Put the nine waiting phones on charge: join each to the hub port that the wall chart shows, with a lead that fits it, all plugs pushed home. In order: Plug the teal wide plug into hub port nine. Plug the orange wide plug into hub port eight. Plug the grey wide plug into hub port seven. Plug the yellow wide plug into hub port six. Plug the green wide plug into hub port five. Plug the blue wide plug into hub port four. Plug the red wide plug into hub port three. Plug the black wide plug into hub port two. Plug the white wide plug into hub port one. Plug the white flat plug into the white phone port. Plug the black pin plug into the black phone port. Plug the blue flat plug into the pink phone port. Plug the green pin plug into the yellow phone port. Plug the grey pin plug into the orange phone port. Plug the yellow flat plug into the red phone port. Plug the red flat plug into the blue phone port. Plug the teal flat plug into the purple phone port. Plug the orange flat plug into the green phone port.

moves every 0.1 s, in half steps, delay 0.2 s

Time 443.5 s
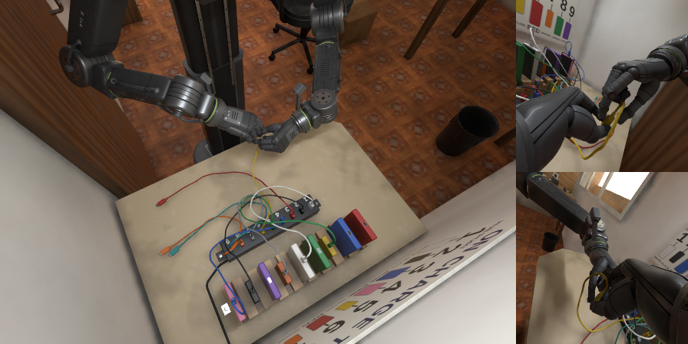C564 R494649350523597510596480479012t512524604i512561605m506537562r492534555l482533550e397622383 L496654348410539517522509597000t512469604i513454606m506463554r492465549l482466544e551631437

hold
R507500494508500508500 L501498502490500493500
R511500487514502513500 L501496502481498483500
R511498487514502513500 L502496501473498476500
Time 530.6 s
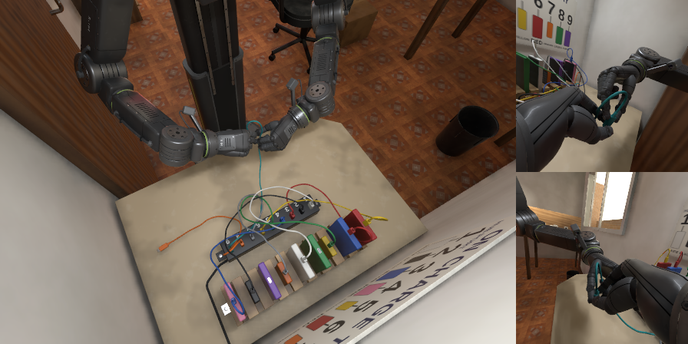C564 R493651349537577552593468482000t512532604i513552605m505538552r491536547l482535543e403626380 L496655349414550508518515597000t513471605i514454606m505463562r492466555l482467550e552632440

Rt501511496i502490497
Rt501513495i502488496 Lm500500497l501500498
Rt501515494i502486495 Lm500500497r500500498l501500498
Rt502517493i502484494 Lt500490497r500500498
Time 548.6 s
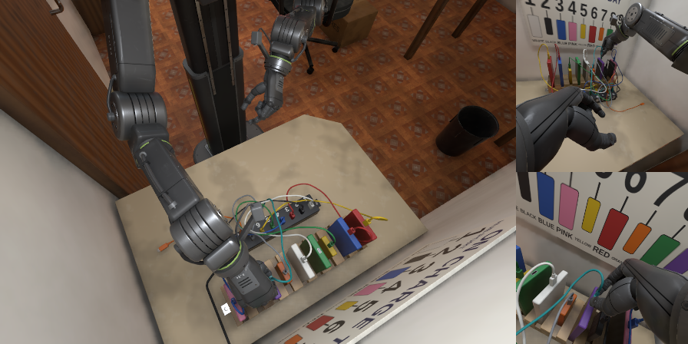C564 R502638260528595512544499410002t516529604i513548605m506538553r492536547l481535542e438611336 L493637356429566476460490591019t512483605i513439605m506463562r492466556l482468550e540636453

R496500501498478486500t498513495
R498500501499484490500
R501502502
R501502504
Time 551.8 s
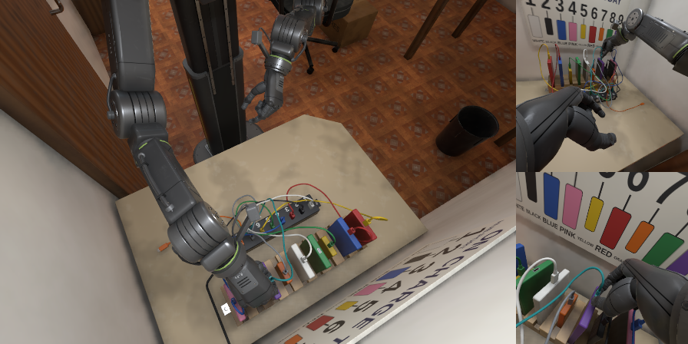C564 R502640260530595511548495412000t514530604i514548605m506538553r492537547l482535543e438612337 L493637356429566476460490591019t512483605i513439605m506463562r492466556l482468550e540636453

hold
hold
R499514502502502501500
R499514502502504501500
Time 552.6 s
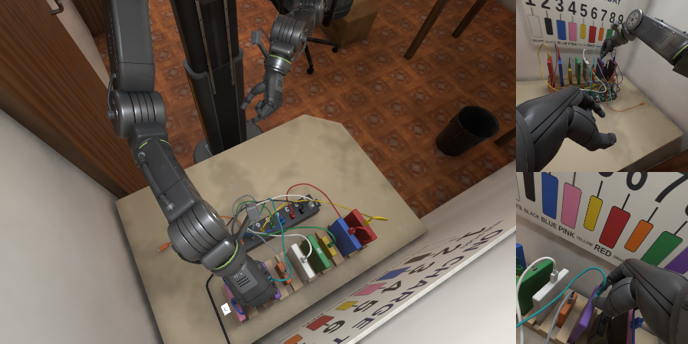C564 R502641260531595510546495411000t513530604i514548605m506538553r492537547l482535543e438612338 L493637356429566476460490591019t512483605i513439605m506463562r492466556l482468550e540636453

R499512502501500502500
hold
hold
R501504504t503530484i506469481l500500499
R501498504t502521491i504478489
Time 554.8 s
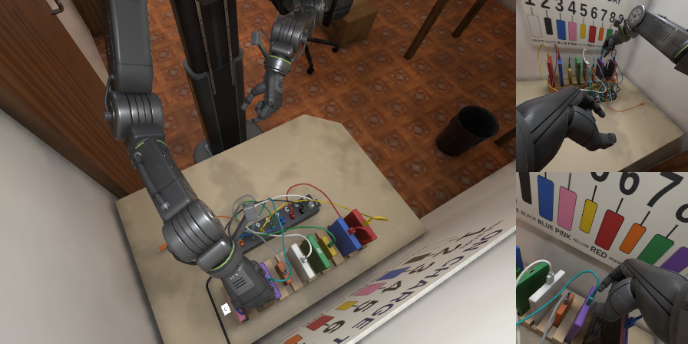C564 R500637259530595510545495411010t513523604i513555605m505537562r492534555l482533549e436612337 L493637356429566476460490591019t512483605i513439605m506463562r492466556l482468550e540636454

R449404539467518509500t500499500i500501500
R429430551461522511500e429528543
R415458559461524511500
R404490564461526511500
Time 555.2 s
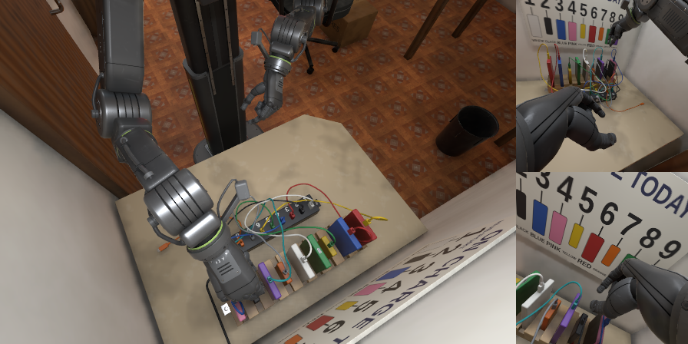C564 R495622261527596495540485409007t513525604i513553605m505537562r492534555l482533550e429612338 L493637356429566476460490591019t512483605i513439605m506463562r492466556l482468550e540636454

R397514568461526511500 L502498501501502502500t500497500i500503500
R393532569461526511500 L512490492507510509500t500496499i500504499
R389544572462524513500 L526480482513520517500t501492498i501508498m500500498r500500498l501499499
R391554570465522516500 L538468471517530524500t500499500i500501500m499500500r500501500l501500500
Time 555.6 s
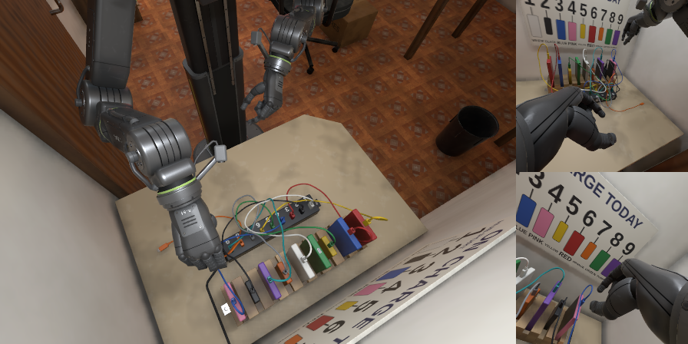C564 R479618270519594470528466410008t513524604i513554605m505537562r492534555l482533550e415618350 L493637356428566476461490591018t512482605i513440605m506463562r492466556l482468550e540636453

R393562569470520519500 L544462465516534527500t500497500i500503500r500500499
R396568566475518522500 L548464464509538526500t501494499i501506499m500500498r500500498l500500499
R398574566480514526500 L549472466503540524500t500501500i500499500m500500501r500500501l500500501
R403582562489510534500 L542486474491540519500i499497501r500500501l500500501
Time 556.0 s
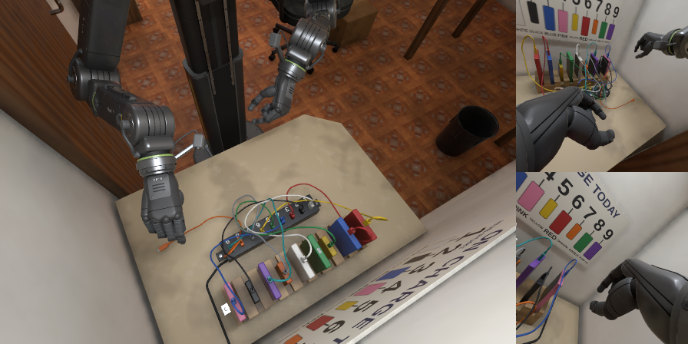C564 R460625281507586450520449416009t513524604i513554605m505537562r492534555l482533550e402624373 L497633352419558493476478594012t513478604i513444605m505463562r492466555l482467549e549633443

R412588558497504540500 L536504482479538514500t499504501
R428588547506500544500 L528524490469532507500
R446584538514496544500e469476523 L522540496463528502500
R462580527519494545500 L517554501462524498500
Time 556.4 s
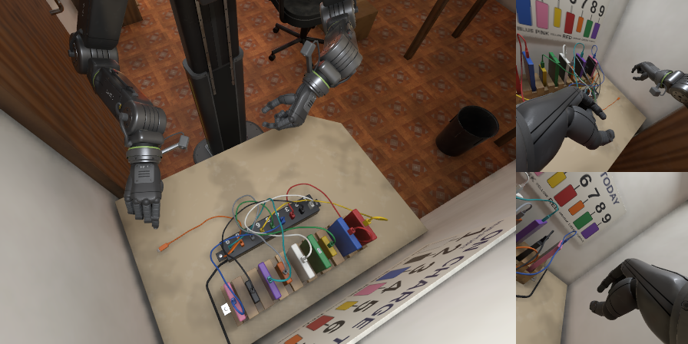C564 R444638291489581443524446419009t513524604i513554605m505537562r492534555l482533550e397623394 L504630347413548511501479598012t513478604i513444605m505463562r492466555l482467550e558629435

R472576518523492544500 L511564503462522498500
R482576509523492544500 L509566502468518497500
R488578501522490542500 L505558503476512496500
R495582491518490543500 L503540503
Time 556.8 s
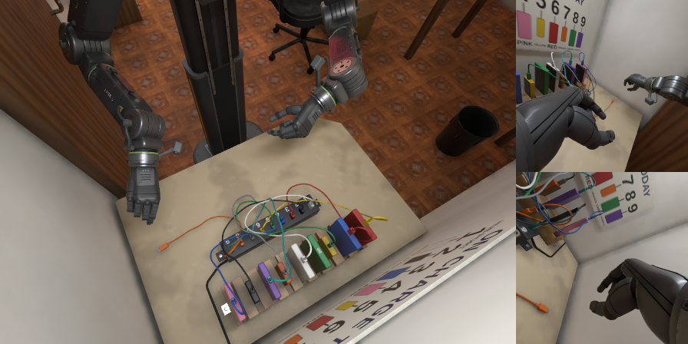C564 R435652296470581450538462416009t513524604i513554605m505537562r492534555l482533550e392620397 L508638346415551514517500599013t512478604i512443605m505463562r492466556l482467550e558629436

R503586481516490543500
R512586470514490542500
R520584461513490538500
R524570458509492531500
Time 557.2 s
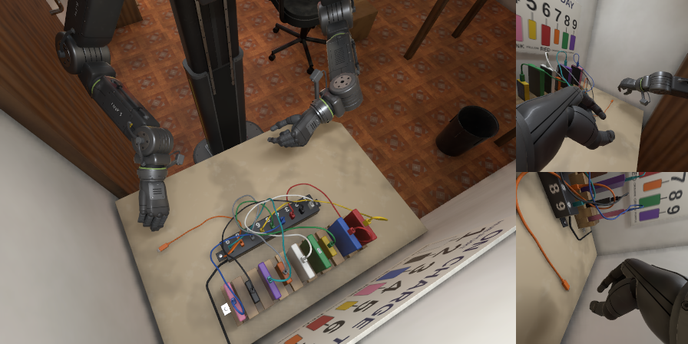C564 R433666295452576456550483415009t513524604i513554605m505537562r492534555l482533550e394621389 L508646346416553514522510597013t512478604i512443605m505463562r492466556l482467550e556630437

R523554462504492522500
R516530477501494512500
hold
L499498504
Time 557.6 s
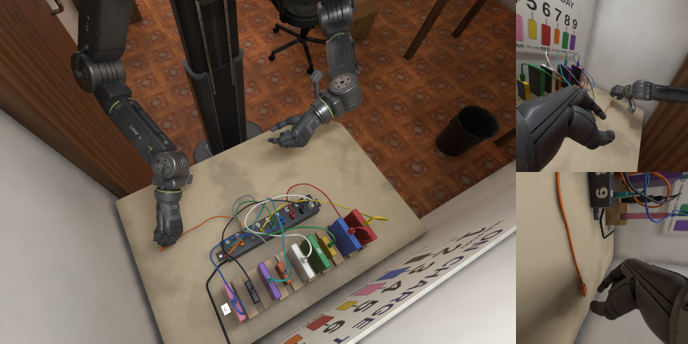C564 R436679288440568458556498417009t513524604i513554605m505537562r492534555l482533550e403626380 L508646346416553513522510597013t512478604i512443605m505463562r492466556l482467550e556630437

hold
hold
hold
R501512502e502500493
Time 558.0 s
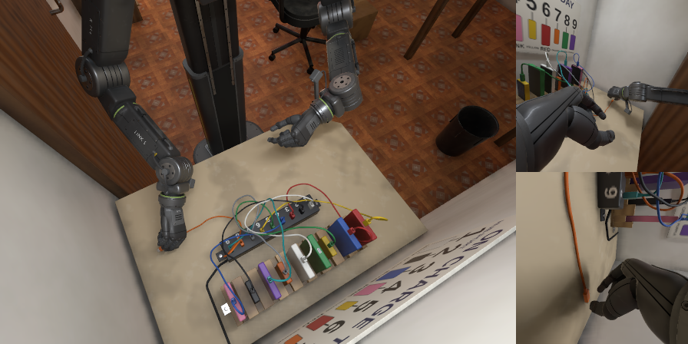C564 R437681286439567457557500418009t513524604i513554605m505537562r492534555l482533550e405626378 L508646346416553513522510597013t512478604i512443605m505463562r492466556l482467550e556630437

R501522502
R499528504
R499526504
R501522504
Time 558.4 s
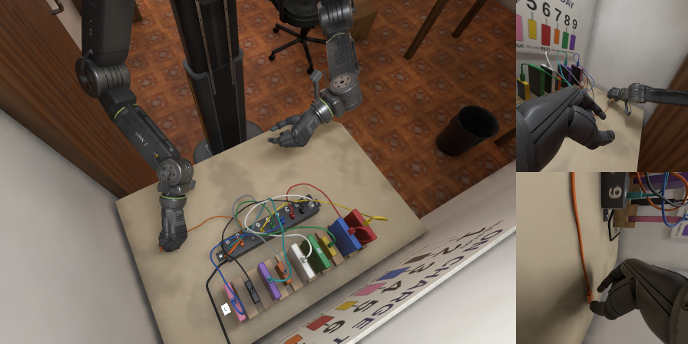C564 R437683286439567457557500418009t513524604i513554605m505537562r492534555l482533550e405626378 L508646346416553513522510597013t512478604i512443605m505463562r492466556l482467550e556630437

R501518504
R499522504i500501501
R499526502t501502501i500500501
R499528502t501504501i500497501
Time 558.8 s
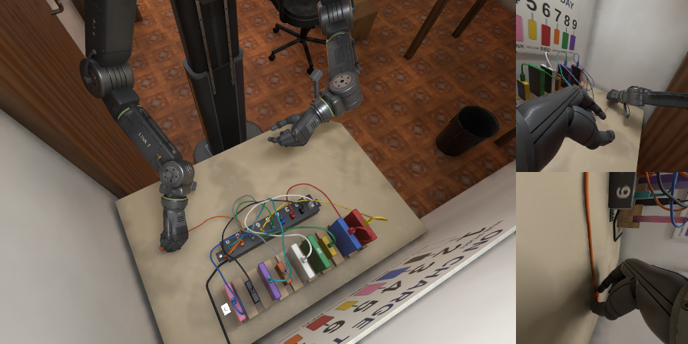C564 R437686286439566457557499418008t511524604i513553605m505537562r492534555l482533550e407627378 L508646347416553513522510597013t512478604i512443605m505463562r492466556l482467550e556630437

Rt502505500i501496500
Rt502507500i501495500 L498502494500500500500
Rt502507500i501494500
Rt502507500i501494500
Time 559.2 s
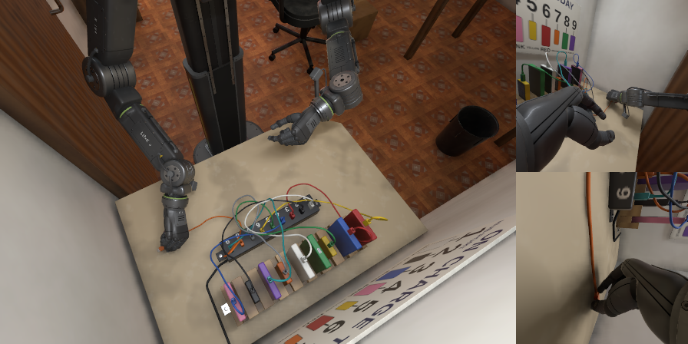C564 R437686286439565455557497418005t511527605i513553606m505537562r492534555l482533550e408628378 L508646348416553513522510597013t512478604i512443605m505463562r492466556l482467550e556630437

Rt502505498i501495498
Rt503513495i503487495m500500499r500500499l500500499
Rt504520491i504480491m500500497r500500497l501500498
Rt504521491i505477491
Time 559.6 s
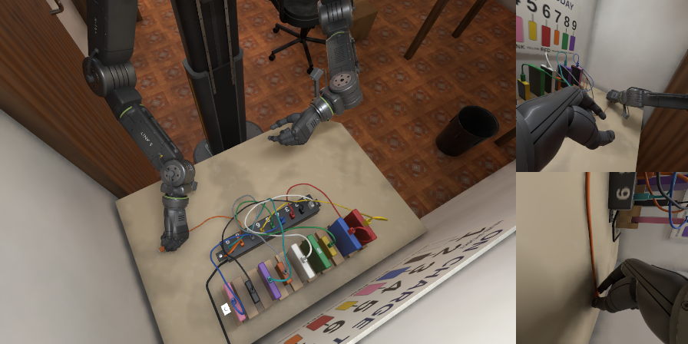C564 R437686286439565455557497418001t511530605i513552606m505537562r492534555l482533550e408628378 L508646348416553513522511597013t512478604i512443605m505463562r492466556l482467550e556630437

Rm500500497l501500498
Rm500500497r500500498l500500498
R497526503r500500498l500500498
R497518503m500500497r500500498l500500498
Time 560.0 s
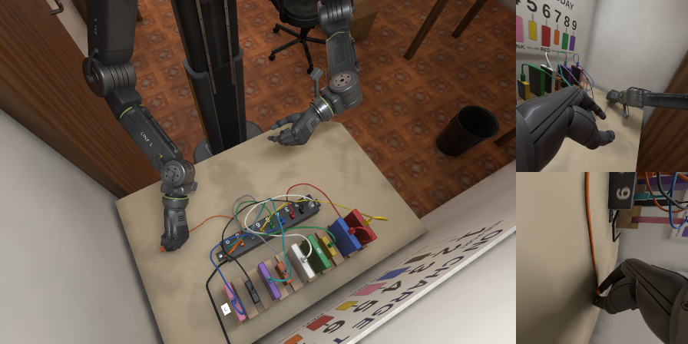C564 R437686286439565455557497418000t511533604i512552606m505537559r492534552l483533547e408628378 L508646348416553513522511597013t512478604i512443605m505463562r492466556l482467550e556630437

R497508503
R496500501m500500498r500500498l500501498
R496492501m500500498r500500498
R497478503
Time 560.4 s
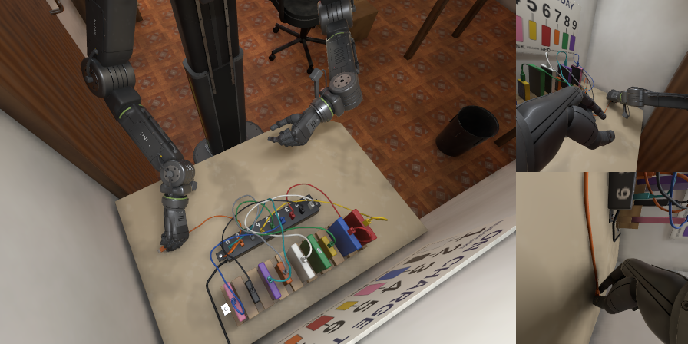C564 R437686286439566456557498418000t512533604i513552606m505537556r492534550l482533545e407628378 L508646347416553513522510597013t512478604i512443605m505463562r492466556l482467550e556630437

R497468503m500500498r500501499l500501499
R499470504t502514495i503484494
R501482504t501509497i502489496r499501499l500501499
hold
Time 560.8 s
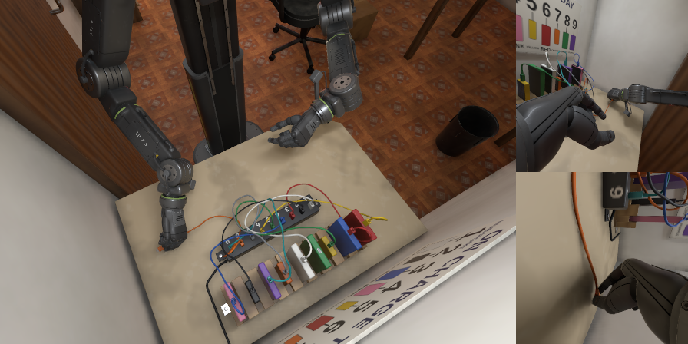C564 R437682286439567457557500418000t512533604i513551606m505538554r492534548l482534544e405626378 L508646346416553513522510597013t512478604i512443605m505463562r492466556l482467550e556630437

Ri502490497r500501499
Rt502511496r500501499
hold
R501484502502500499500
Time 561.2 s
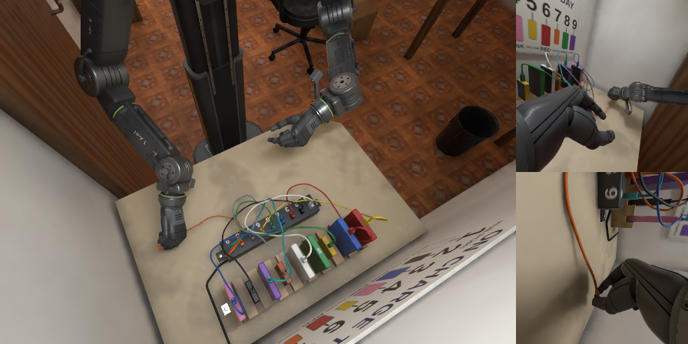C564 R437681286439567457557500418000t512531605i513551606m505537553r492535547l482535543e404626378 L508646346416553513522510597013t512478604i512443605m505463562r492466556l482467550e556630437

R501458504501498498500
R501448504503498497500
R499460504
Rt502512496i501487496r500501500
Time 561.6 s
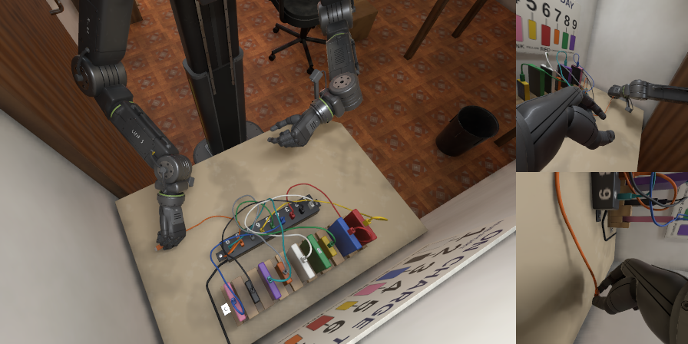C564 R437677286440568457558500418000t512532604i514552606m505537553r492536547l482535543e403625378 L508646346416553513522510597013t512478604i512443605m505463562r492466556l482467550e556630437

Rt502510497i501489497
hold
hold
hold
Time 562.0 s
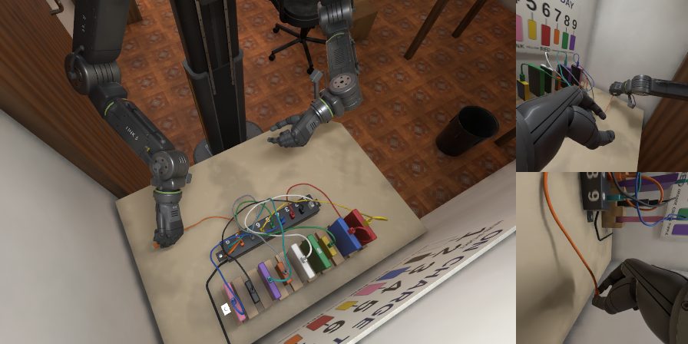C564 R437674287441569458558501419000t512532604i513551606m505537553r492536547l482535543e401624377 L508646346416553513522510597013t512478604i512443605m505463562r492466556l482467550e556630437

R501498502e517516518
Re539530537
Re558542552
Rt501513495i502487495e569542555
Rt501515494i502485494e568536550
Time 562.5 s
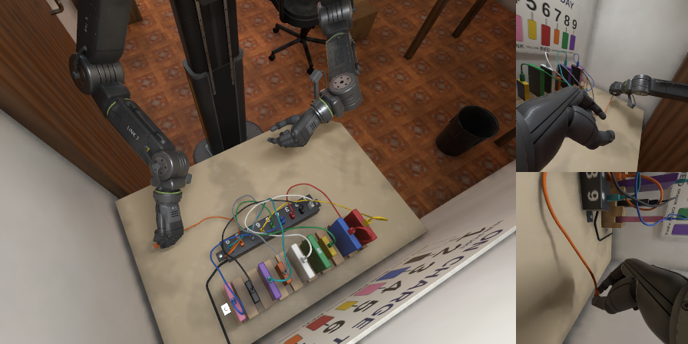C564 R437674286441569458558501419000t513532605i513551606m505537553r492536547l482535543e403626380 L508646346416553513522510597013t512478604i512443605m505463562r492466556l482467550e556630437

Rt502518492i503483493 L501498502
Rt503520491i504481492
Rt503518493i503483494
R499500502498500501500t502511496i499488496
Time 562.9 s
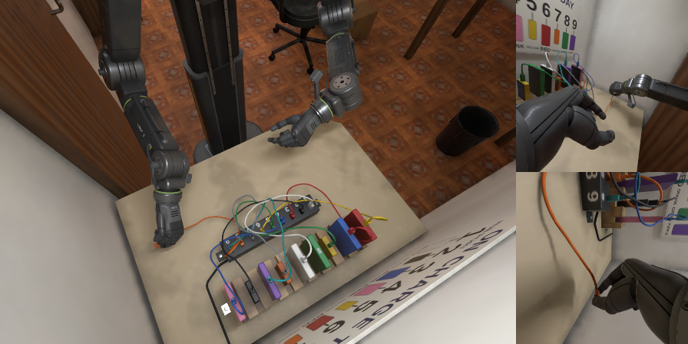C564 R437674287441569458558501419000t512532604i513551606m505537553r492536547l482535543e413632388 L508646347416553513522510597013t512478604i512443605m505463562r492466556l482467550e556630437

Rt505508497i495490496
Ri499489496
Rt505510497
R501498502i501491497
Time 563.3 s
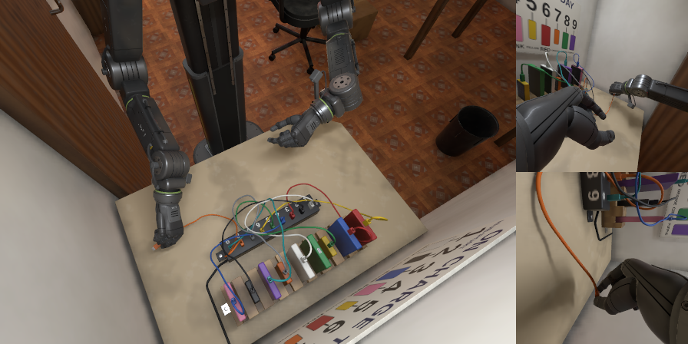C564 R437674286440568458558500419000t511532604i514552606m505537553r492536547l482535543e414632388 L508646346416553513522510597013t512478604i512443605m505463562r492466556l482467550e556630437

hold
Rt500511496
R501498502
R501496504502500499500
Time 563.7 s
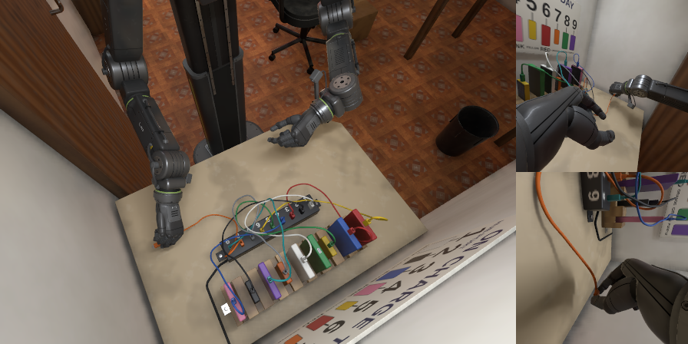C564 R437674287440568458558500419000t515532604i513551606m505537553r492536547l482535543e414632388 L508646346416553513522510597013t512478604i512443605m505463562r492466556l482467550e556630437

R499484511510496491500
R500470523518490483500
R502456543526486474500
R508452564529486469500t500512496i502487496
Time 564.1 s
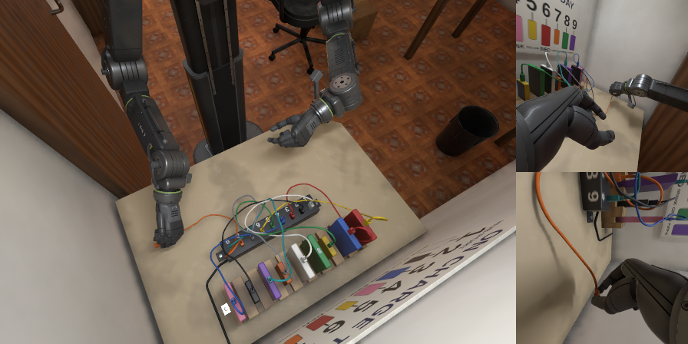C564 R437674287441570458558501419000t514532604i513552606m505537553r492536547l482535543e413632388 L508646346416553513522510597013t512478604i512443605m505463562r492466556l482467550e556630437

R517448589531486469500t500514495i502485495
R523448606531486469500t501516494i503483494
R532450614531486471500t501518492i503481493
R538456614531486471500t502520491i504480492
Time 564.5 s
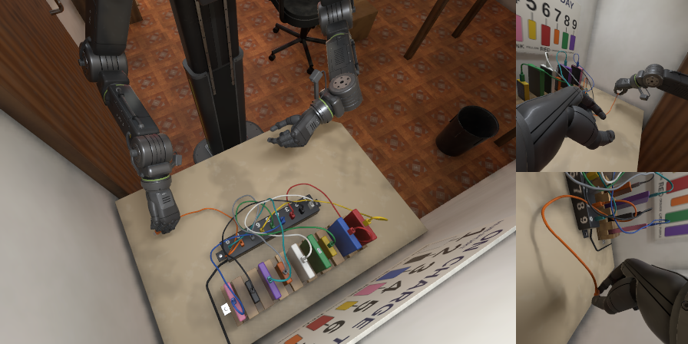C564 R439667296457584466565503424000t513532604i513552606m505537553r492536547l482535543e401626390 L508646346416553513522510597013t512478604i512443605m505463562r492466556l482467550e556630437

R546462605531486471500t502521490i504479491
R551468594531484469500
R556472580531482469500t505519491i499478490
R559476571531480469500t508519492i502478491
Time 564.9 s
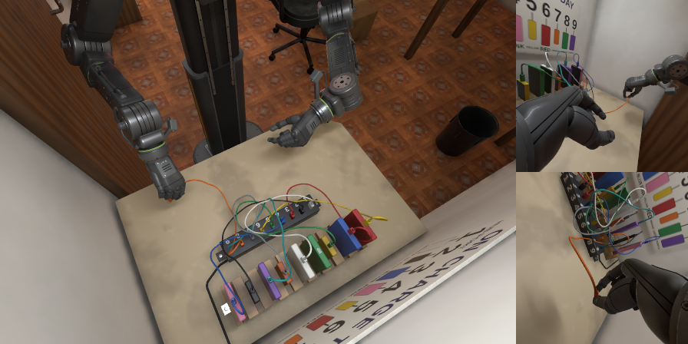C564 R445659315475594478571503430000t511534603i518551606m505537553r492536547l482535543e393620397 L508646346416553513522510597013t512478604i512443605m505463562r492466556l482467550e556630437

R561480562531478469500e490492486
R563484553531478471500e497498480
R565486546531478469500e503504472
R568488541531476469500e508506469
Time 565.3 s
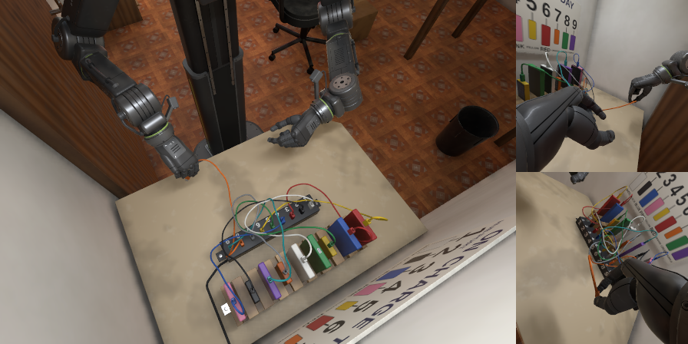C564 R456656327493600493579501439000t510533604i515551606m505537553r492536547l482535543e390618398 L508646346416553513522510597013t512478604i512443605m505463562r492466556l482467550e556630437

R569490539529476469500e513510465
R568492535529476471500
R569492533529478471500
R569492531529478469500
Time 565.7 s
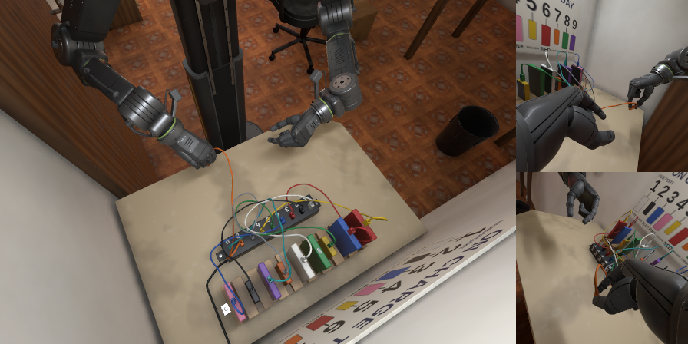C564 R468654335510599511586496450000t512533604i515551606m505537553r492536547l482535543e391619393 L508646346416553513522510597013t512478604i512443605m505463562r492466556l482467550e556630437

R567494531529478469500
R565494532529476469500
R561494531529476469500t505521491i502479491
R558494528529476469500t502520491i503478490 L499500502
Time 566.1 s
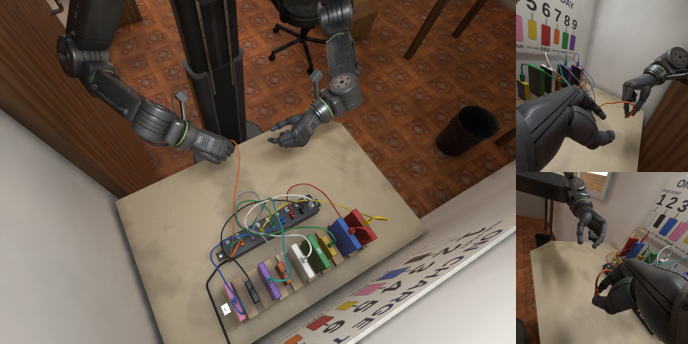C564 R480653340524593529591489460000t513533604i514551606m505537553r492536547l482535543e395621387 L508646346416553513522510597013t512478604i512443605m505463562r492466556l482467550e556630437

R549496526527478472500e538518473 L487514504504496505500
R540498524527478472500t501517493i501480492e528510467 L471528506508490512500
R524498518519484480500t501511496i502486495m500501499e515502473 L458536507508490512500
R511498509t501509497i502489496 L455532509507492509500
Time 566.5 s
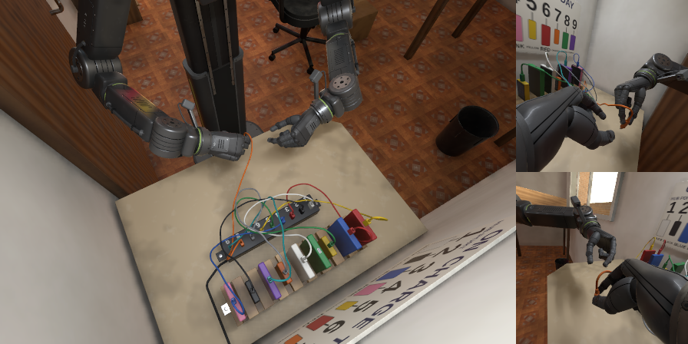C564 R490652345534581547593478471000t512533604i513551606m505537553r492536547l482535543e401625382 L508646346416553513521510597013t512478604i512443605m505463562r492466556l482467550e556630437

L467520507
L483510505
R501498502500500500500
hold
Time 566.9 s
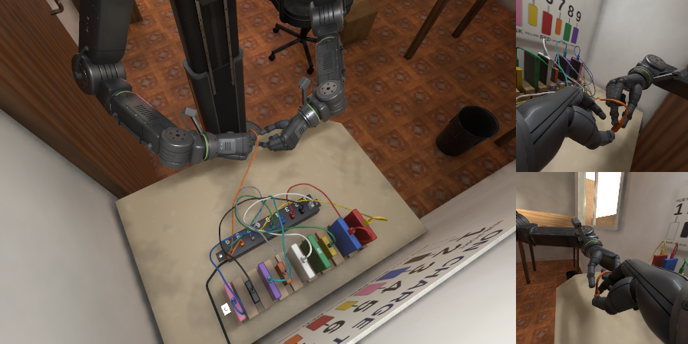C564 R493651348537574557593472475001t512532604i513551606m505538552r492536547l482535543e403625379 L501652347413547511516507598013t512478604i512443605m505463562r492466556l482467550e550632439

hold
hold
L489504505503502503500t500499500i500501500
L479510506507506504500e505498488
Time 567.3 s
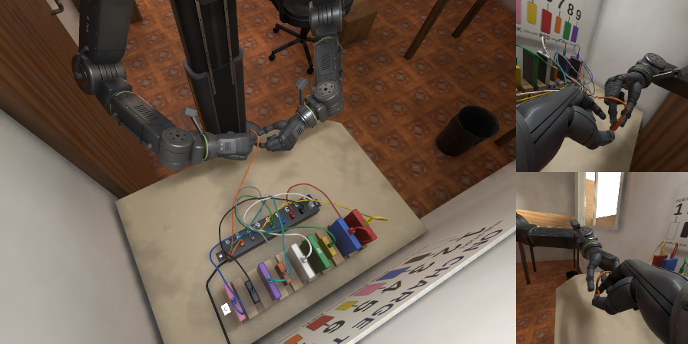C564 R493651347537573557593472475001t512531604i513551606m505538552r492536547l482535543e403625379 L500652347413547511516507599013t512478604i512443605m505463562r492466556l482467550e550632439

L472512506508506506500e508496485
L476512505507504504500e511494487
L487508504
L493504504
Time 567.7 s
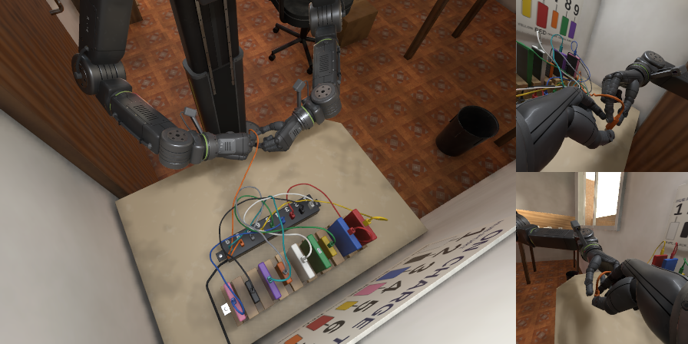C564 R493651347537574557593472475001t512531604i513551606m505538552r492536547l482535543e403625379 L497654348412545514518504598011t513477604i513444606m505463562r492466556l482467550e550632438

hold
Lt500498500i500504500
Lt500496500i500506500
Lt500496500i501506500
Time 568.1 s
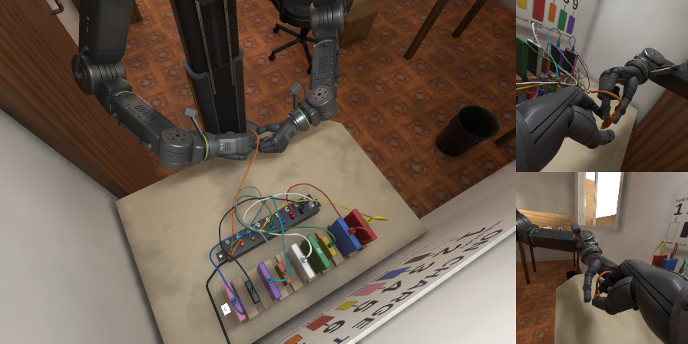C564 R493651347537574557593472475001t512531604i513551606m505538552r492536547l482535543e403625379 L496655348411544516519502598011t513477604i513444606m505463562r492466556l482467550e551632437

Lt500496500i501506500
Lt500496500i501506500
Lt500496500i501506500
Lt500496500i501506499
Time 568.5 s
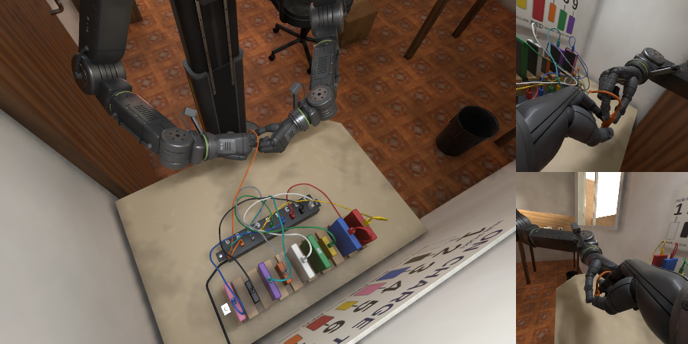C564 R493651347537574557593472475001t512531604i513551606m505538552r492536547l482535543e403625379 L495655348411544516519502598004t513473604i513450606m505463562r492466556l482467550e551632437

Lt500499500i500503499
Lt500496499i500507498m500500499r500500499l500500499
Lt500493497i501509496m500500497r500500497l500500498
Ll501500498
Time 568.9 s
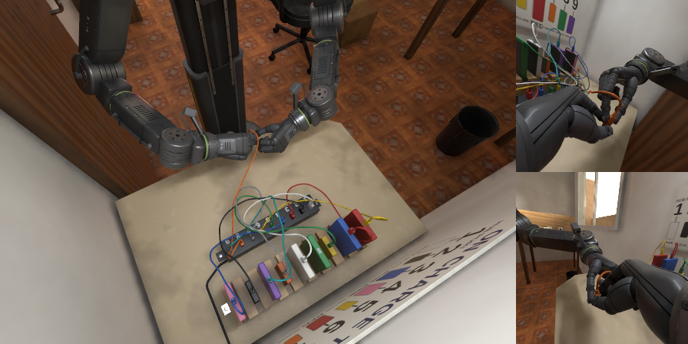C564 R493651347537574557593472475001t513531604i513551606m505538552r492536547l482535543e403625379 L495655348411544516519502598000t513471605i514454606m505463562r492466556l482467550e551632437

Lt501491498i502510497m500500497l501500498
Lm500500497r500500498l501500498
Lt501492498r500500498l500500498
Lm500500497r500500498l500500498
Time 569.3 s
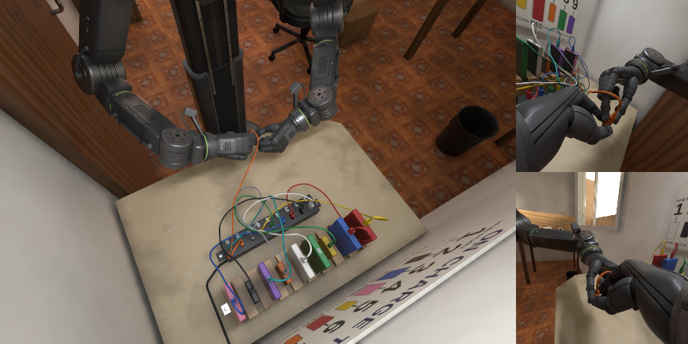C564 R493651347537573557593472475001t513531604i513551606m505538552r492536547l482535543e403625379 L495655348411544516519502598000t513470604i514455606m505463559r492466553l483467548e551632437

hold
Lm500500498r500499498l500499499
Rt501509497i502490497m500499501
Rt500502499i500496499m500499504r500500502l500500501
Rt500495500i500502500m500498508r500497505l500499504
